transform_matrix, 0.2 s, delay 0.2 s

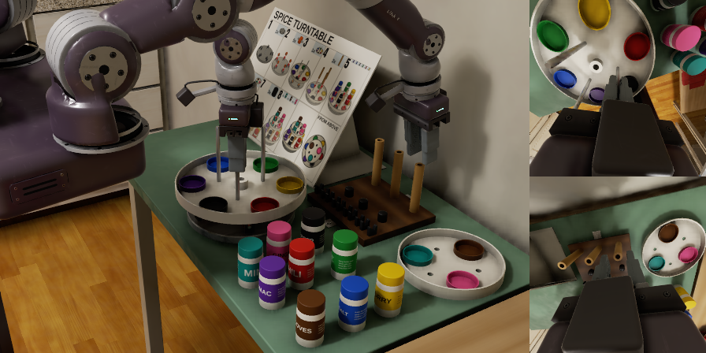R 630 -294 144, 18 -2 -98, -14 -99 -1, 32. L 342 -116 137, 0 0 -100, -68 -74 0, 8. Base. Camera -275 -1000 704, 53 69 -48, 79 -61 0
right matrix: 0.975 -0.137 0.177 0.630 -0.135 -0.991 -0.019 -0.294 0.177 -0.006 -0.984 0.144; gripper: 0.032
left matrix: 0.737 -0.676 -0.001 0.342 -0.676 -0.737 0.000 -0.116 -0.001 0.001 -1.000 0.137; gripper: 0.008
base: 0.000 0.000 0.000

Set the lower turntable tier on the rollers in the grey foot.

left matrix: 0.737 -0.676 0.004 0.342 -0.676 -0.737 0.004 -0.116 0.000 -0.006 -1.000 0.124; gripper: 0.000
